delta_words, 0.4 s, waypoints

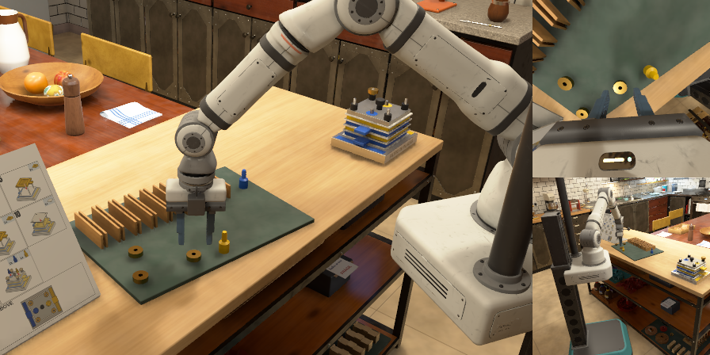R -101 711 1051, -1 100 0, 99 1 12, 43. Base. Camera 775, 3 48 88, 100 -5 0

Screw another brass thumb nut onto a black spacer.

R left 3 down 39 near 2 ccw 11
